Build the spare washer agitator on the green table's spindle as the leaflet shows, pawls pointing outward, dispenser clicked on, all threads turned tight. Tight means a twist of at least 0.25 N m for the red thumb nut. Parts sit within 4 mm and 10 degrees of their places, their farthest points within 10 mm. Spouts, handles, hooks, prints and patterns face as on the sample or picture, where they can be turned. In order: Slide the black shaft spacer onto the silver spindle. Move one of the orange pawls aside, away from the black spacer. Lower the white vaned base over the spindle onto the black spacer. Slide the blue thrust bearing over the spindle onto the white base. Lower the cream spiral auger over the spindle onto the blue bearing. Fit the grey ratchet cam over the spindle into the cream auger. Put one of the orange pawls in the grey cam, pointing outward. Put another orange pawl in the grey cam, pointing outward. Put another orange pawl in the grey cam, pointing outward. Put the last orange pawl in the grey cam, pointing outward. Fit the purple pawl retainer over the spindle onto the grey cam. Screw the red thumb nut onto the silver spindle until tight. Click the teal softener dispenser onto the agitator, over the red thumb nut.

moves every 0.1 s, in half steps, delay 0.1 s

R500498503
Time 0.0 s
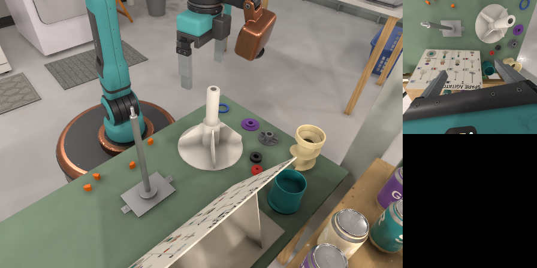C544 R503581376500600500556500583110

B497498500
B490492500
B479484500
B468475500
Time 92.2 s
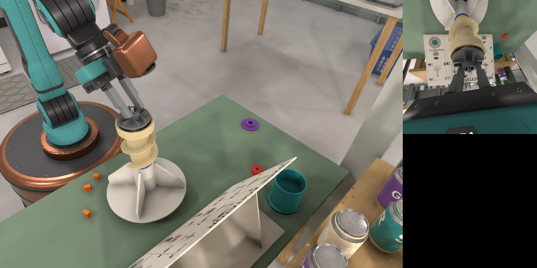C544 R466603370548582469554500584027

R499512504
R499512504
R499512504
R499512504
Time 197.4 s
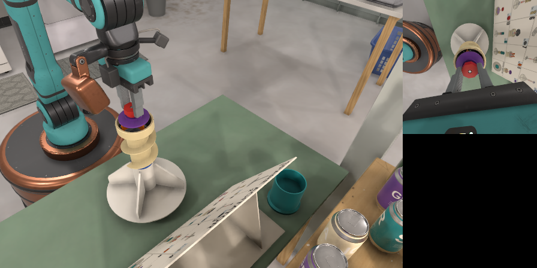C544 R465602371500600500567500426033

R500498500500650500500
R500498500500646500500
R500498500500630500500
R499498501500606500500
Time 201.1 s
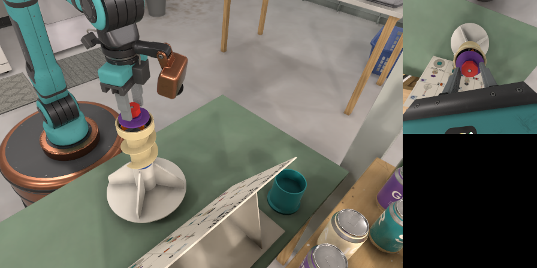C544 R465602371500600500521500598043

R499496501499352499500
R500496503500352500500
R500496503500354500500
R500498503500354500500
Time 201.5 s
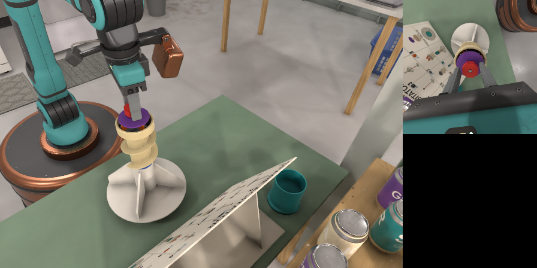C544 R465602371500600500446500584043

R499498501500352500500
R499498501500356500500
R497498503500372500500
R499498501500394500500
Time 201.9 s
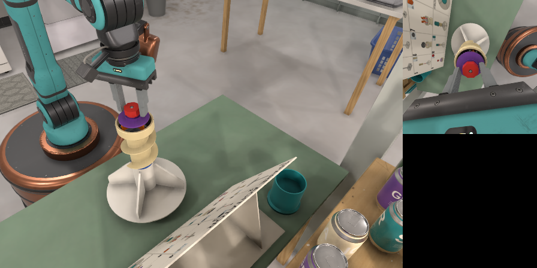C544 R465602371500600500403500523043

R499498501500430500500
hold
hold
hold
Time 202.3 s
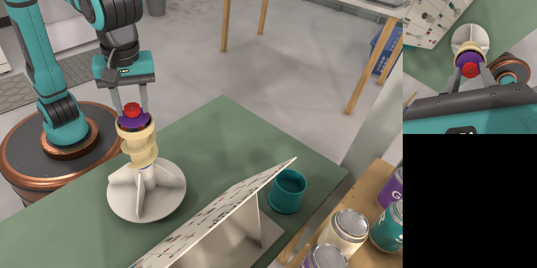C544 R465603371500600500403500477043

hold
R500496503500500500488
hold
hold
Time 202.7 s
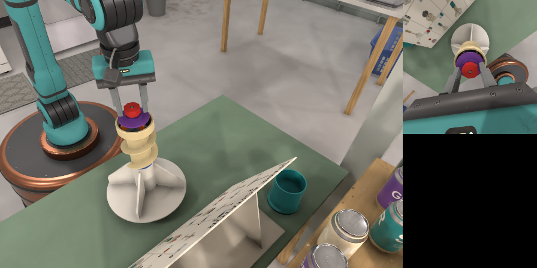C544 R465603371500600500403500475037

hold
R500498503500504500500
R500498503500524500497
R500498503500550500500
R500498503500586500500
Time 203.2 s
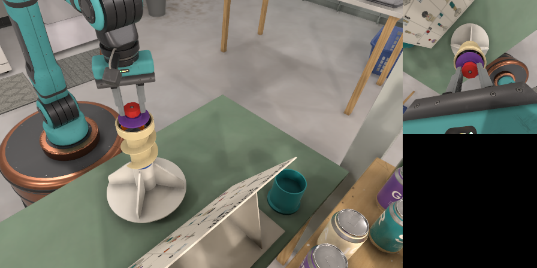C544 R465603371500600500403500477033

R500498503500616500500
R500498503500636500500
R501498504500644500500
R501498504500648500500
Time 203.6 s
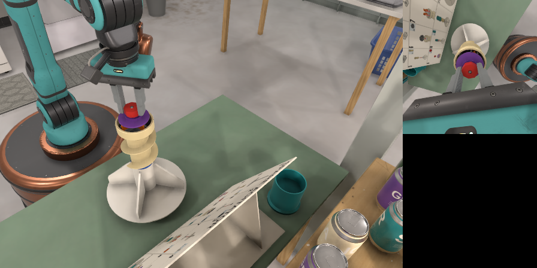C544 R465603371500600500404500527033

R501498504500650500500
R503498503500650500500
R503498503500650500500
R503498503500648500500
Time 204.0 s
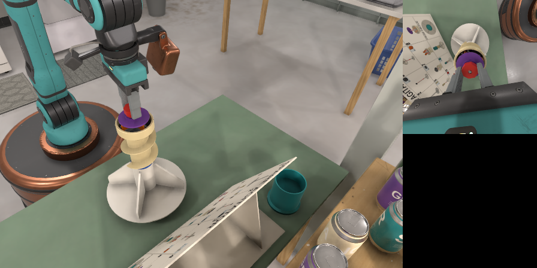C544 R464603371500600500450500587033

R503498503500650500500
R503498503500650500500
R504498501500650500500
R503498500500648500500
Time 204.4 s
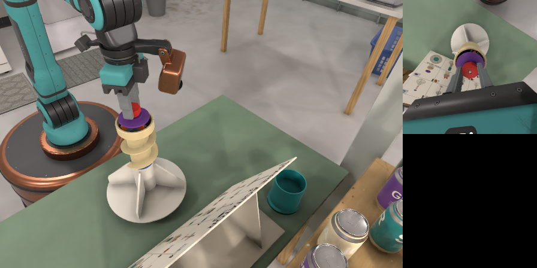C544 R464603371500600500526500597033

R503498500500648500500
R503498500500650500500
R503498500500650500500
R503498500500650500500
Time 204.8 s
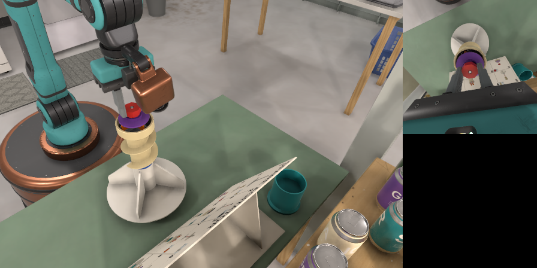C544 R464603372500600500586500551033

R503498500500650500500
R501498499500650500500
R501498499500650500500
R500498500500648500500
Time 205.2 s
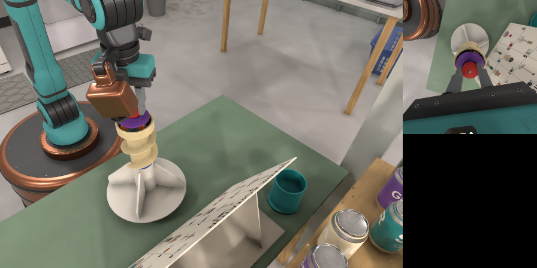C544 R465603372500600500597500475033

R500498500500648500500
R500498500500648500500
R500498500500650500500
R500498500500650500500
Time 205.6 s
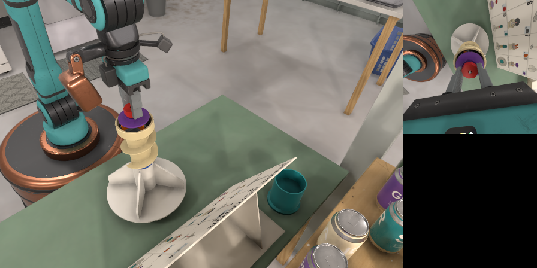C544 R465603371500600500552500415033

R500498500500646500500
R499498501500630500500
R499498501500608500500
R499498501500572500500
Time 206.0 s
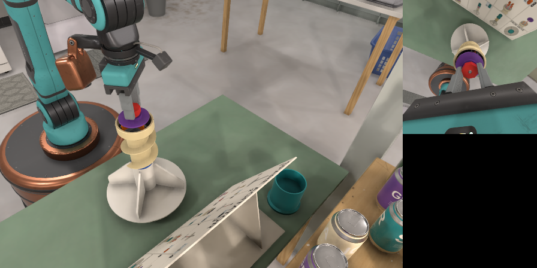C544 R465603371500600500479500402033

hold
hold
hold
hold
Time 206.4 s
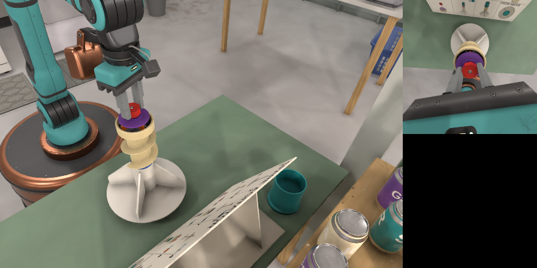C544 R465603371500600500450500414033

hold
R500498503500500500510
hold
hold
hold
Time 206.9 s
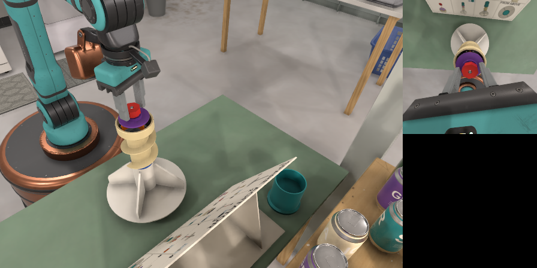C544 R465603371500600500449500414043

R499496501500496500500
R499496501500476500500
R499498501500450500500
R499498501500414500500
R499498501499386499500
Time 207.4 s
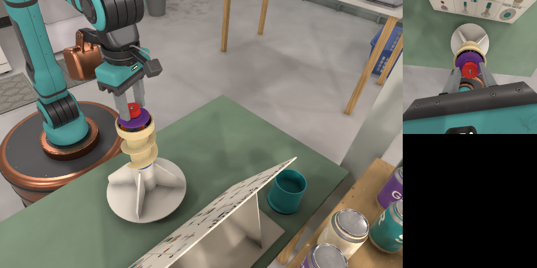C544 R465603371500600500457500409043

R499498501499366499500
R499498504499358499500
R499498504500354500500
R500496503500352500500
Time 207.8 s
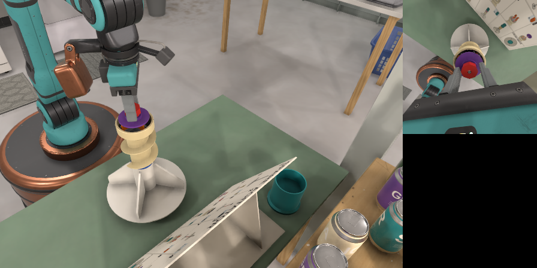C544 R465603371500600500519500402043

R499496501500352500500
R499496501500352500500
R499498501499352499500
R499498501499352499500
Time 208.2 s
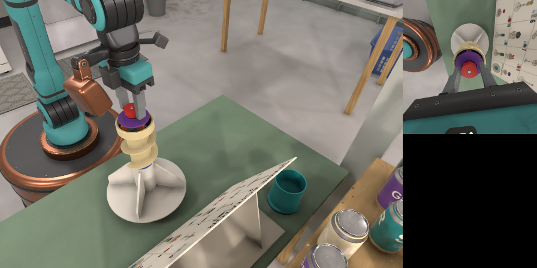C544 R465603371500600500583500444043

R500498503499352499500
R497498503500352500500
R499498504500352500500
R499498501500352500500
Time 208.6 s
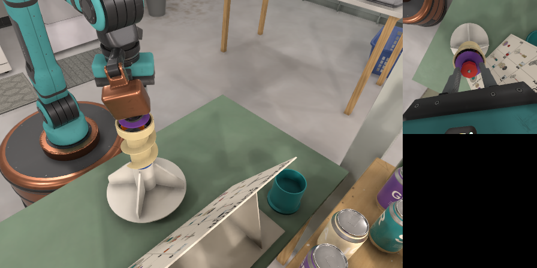C544 R465603371500600500598500518043

R499496501500352500500
R499496501499352499500
R499496501500354500500
R500498503501354499500
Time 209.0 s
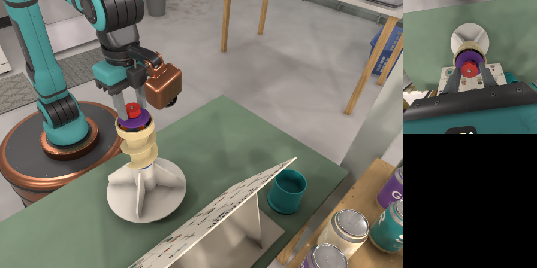C544 R465603371500600500557500582043

R500498503500352500500
R499498501500352500500
R499498501500352500500
R499496501500352500500
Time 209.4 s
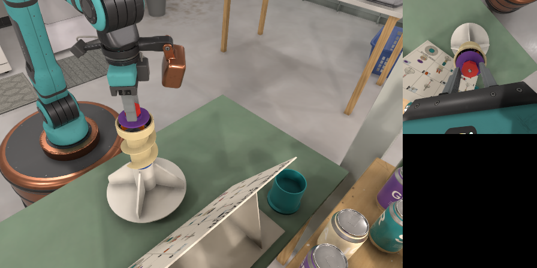C544 R465603371500600500483500598043

R499498501500352500500
R499498501500352500500
R499498501500352500500
R500498503500356500500
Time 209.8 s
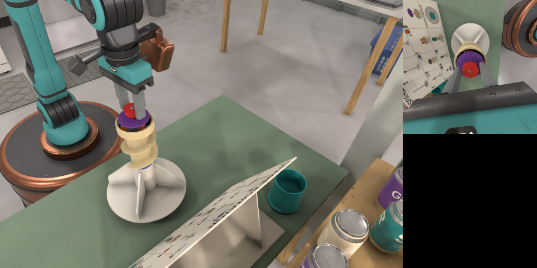C544 R465603371500600500418500558043

R500496503500372500500
R500496503500396500500
R499496501500430500500
R499498501
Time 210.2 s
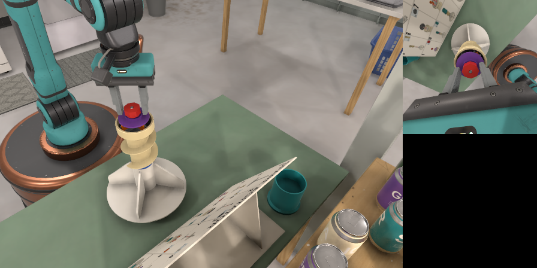C544 R465603371500600500400500491043

hold
hold
hold
R499498504500500500488
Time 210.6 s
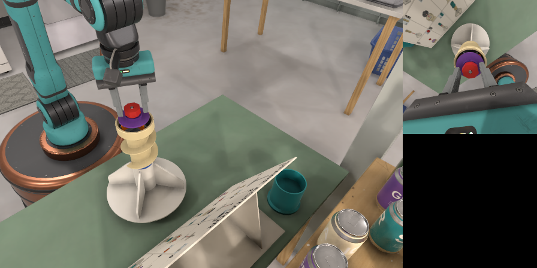C544 R465603371500600500403500475043

hold
hold
hold
R500498503500504500497
R500498503500524500500
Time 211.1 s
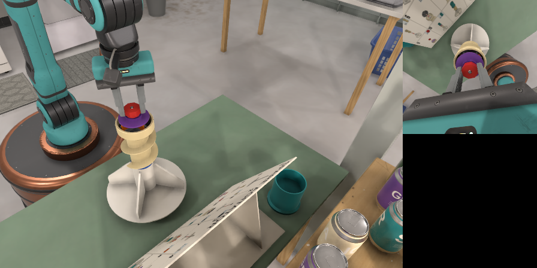C544 R465603371500600500403500475033

R500498503500552500500
R500498503500588500500
R500498503500616500500
R500498503500636500500
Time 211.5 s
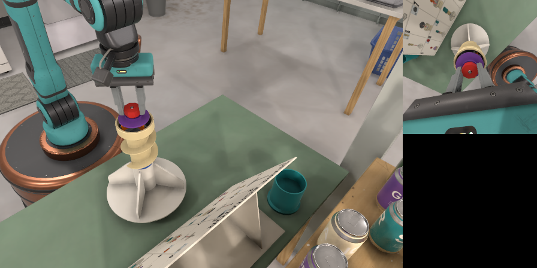C544 R465603371500600500400500502033

R501498504500644500500
R501498504500648500500
R501498504500648500500
R503498503500650500500
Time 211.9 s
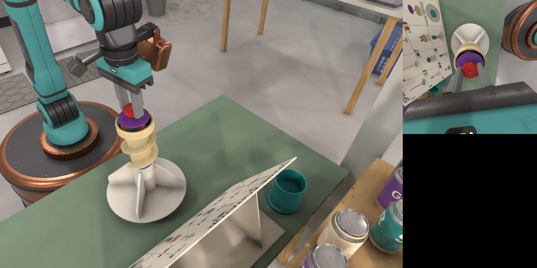C544 R464603371500600500427500569033

R503498503500650500500
R503498503500650500500
R503498503500650500500
R503498503500648500500
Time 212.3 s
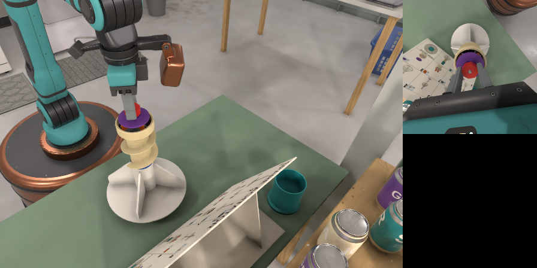C544 R464603371500600500497500600033

R504498501500644500500
R500498503500470500500
hold
R499498501
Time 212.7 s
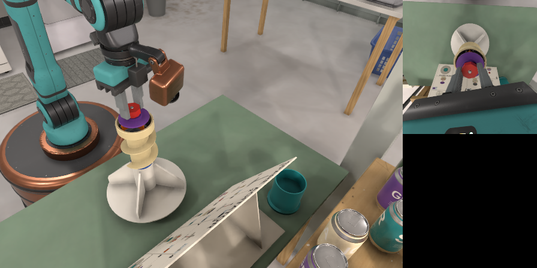C544 R464603371500600500551500586034

hold
hold
R500498503499504499500
R500498503499528499500
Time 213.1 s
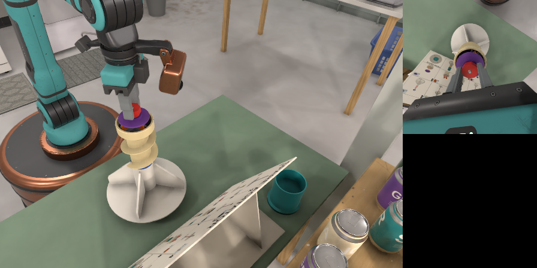C544 R464603371500600500514500599033

R500498503499548499500
R500498503500554500500
R499498501500542500500
hold
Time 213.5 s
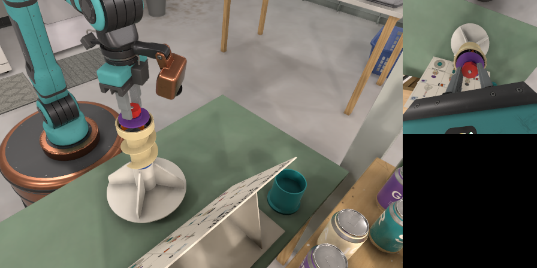C544 R464603371500600500535500594033

hold
R499498501499508499500
hold
hold
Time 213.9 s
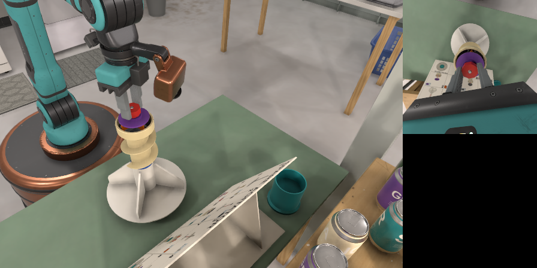C544 R464603371500600500540500591033

hold
R499498501500504500513
hold
hold
hold
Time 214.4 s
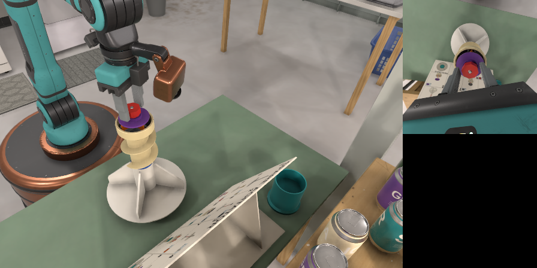C544 R464603371500600500541500591046

R500494503
R500480503
R500466503
R500456503
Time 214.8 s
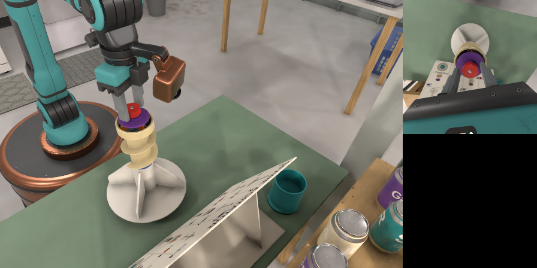C544 R464603371500600500542500591046

R499456501
R499462501
R499472501
R499482501
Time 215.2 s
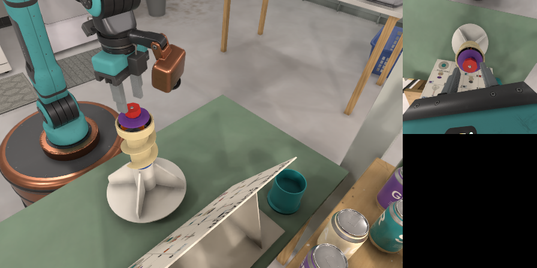C544 R464596371500600500542500591046

hold
hold
hold
hold
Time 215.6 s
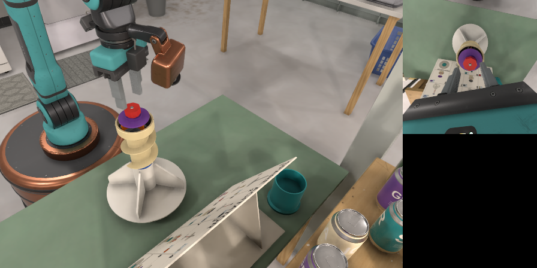C544 R464594371500600500542500591046

R517496505497502497500
R537496508496502493540
R571512513493504487540
R601534514491506480537
R622552515488508478500
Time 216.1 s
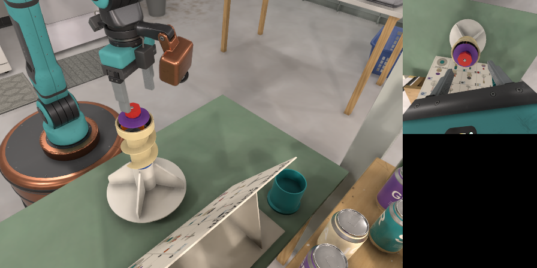C544 R471595372504600497543501590090

R633562518488508475500
R636564518486508475500
R639566521487510473500
R640568519484510473500
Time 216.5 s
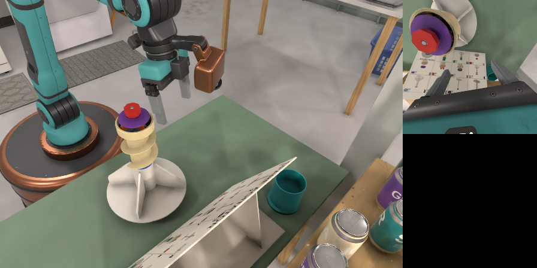C544 R490605375515598491547501588094

R642568518484512473500
R639568518484512473500
R639568518484512473500
R637566517484512473500
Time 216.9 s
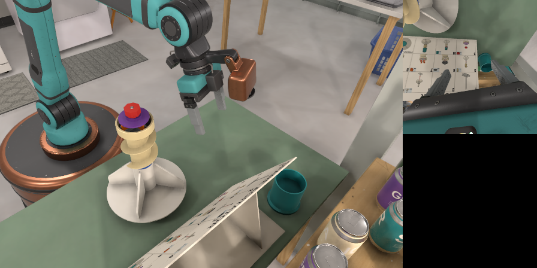C544 R512615377527595482553501585094

R637566517484512473500
R639568515483514475500
R636570512483514475500
R632578502483514478500
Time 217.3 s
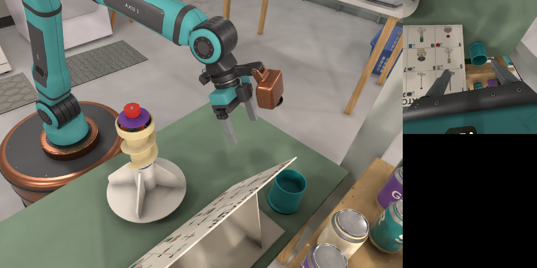C544 R533626380537589472559500581094

R622584493484512479500
R602590476487510482500
R580590466490508487500
R552578461493504490500
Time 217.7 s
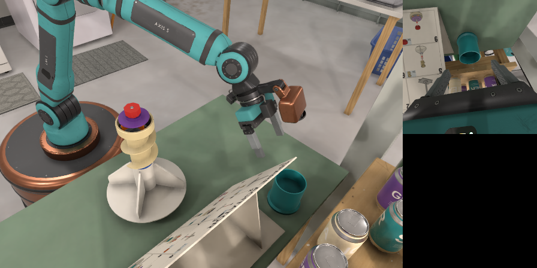C544 R551639379544582463564500577094

R531562463
R514542472
R504526479
R501514487
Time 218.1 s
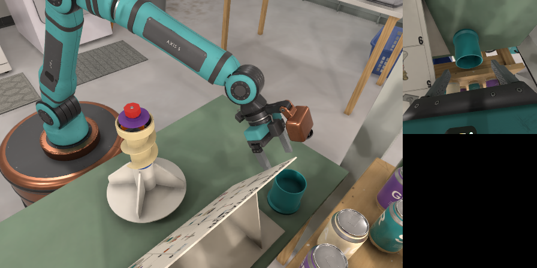C544 R557649373546580461565500576094

hold
hold
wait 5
R507512493500502500500
R517528486
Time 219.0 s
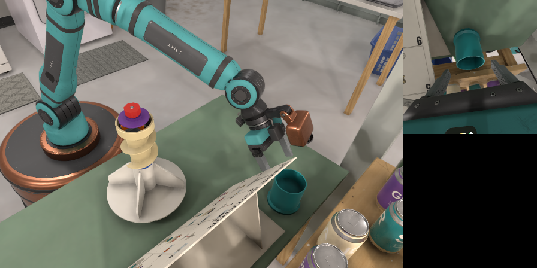C544 R557650372546580461565500576094

R527548476
R534560471
R532560470
R529554473
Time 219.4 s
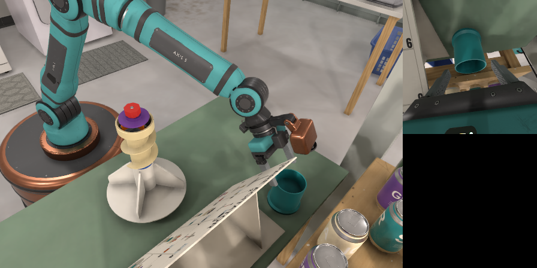C544 R561656369546580460565500576094

R524542478
R518532484
R514524488
R508516491
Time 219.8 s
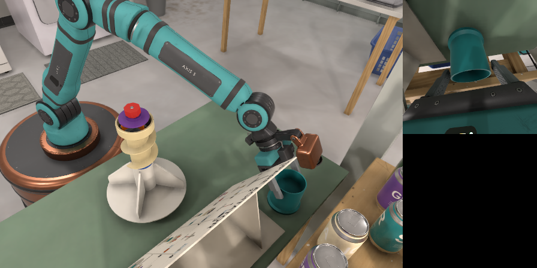C544 R565664365546580460565500576094

hold
hold
hold
R500498500500500500460
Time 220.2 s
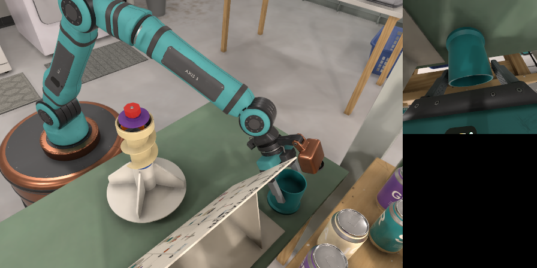C544 R566666364546580460565500576094

R500498500500500500460
R500498500500500500460
R499498501500500500490
R499498501500500500490
R499498501500500500490
hold
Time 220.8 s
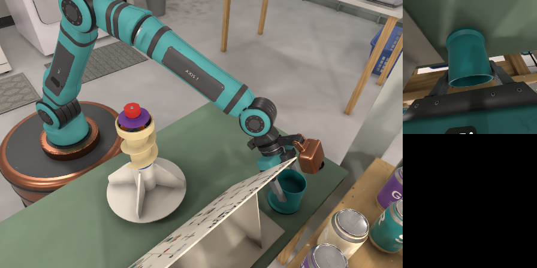C544 R566666364546580460565500576083

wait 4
R497478500
R497456500
R497418500
R499388501500498500500
R499364501
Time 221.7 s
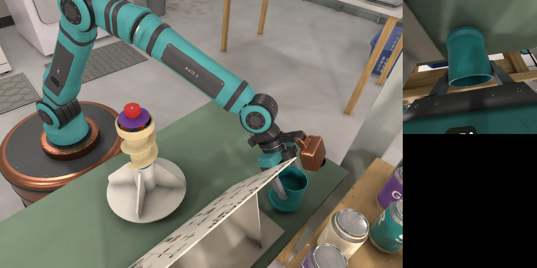C544 R566662364546580460565500576083

R500350500500496500500
R499346501499496499500
R499344501499494499500
R496342501
